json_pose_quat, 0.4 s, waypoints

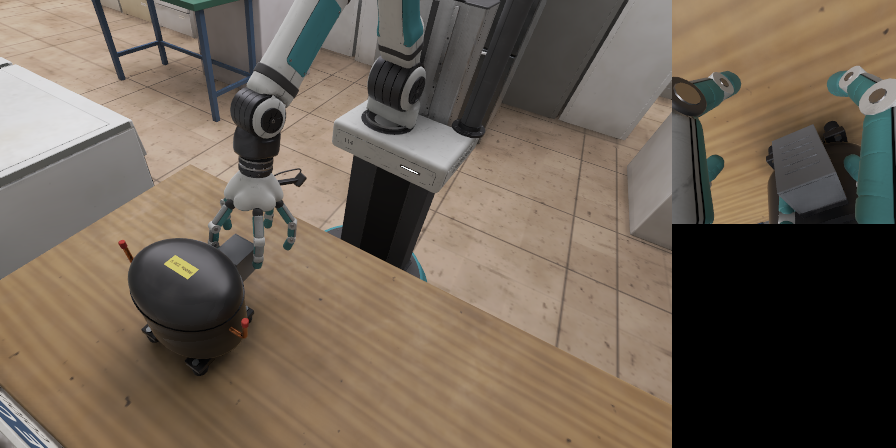R 559 -17 99, 23 7 -97, 93 28 24, 126, tips 0 -70 147, 67 -21 146, 42 57 147, -39 60 147, -67 -22 146. Base. Camera 880 355 635, -61 -35 -71, -58 81 9
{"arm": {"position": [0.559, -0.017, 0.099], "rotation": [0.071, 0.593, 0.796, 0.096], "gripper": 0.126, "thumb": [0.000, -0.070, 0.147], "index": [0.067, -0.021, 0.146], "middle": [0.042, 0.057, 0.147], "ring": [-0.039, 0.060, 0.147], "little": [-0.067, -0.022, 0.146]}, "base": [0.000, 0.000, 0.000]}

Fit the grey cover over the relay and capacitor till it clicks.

{"arm": {"position": [0.552, -0.020, 0.099], "rotation": [0.070, 0.590, 0.799, 0.095], "gripper": 0.120, "thumb": [0.000, -0.071, 0.147], "middle": [0.042, 0.058, 0.146], "ring": [-0.034, 0.051, 0.148]}}
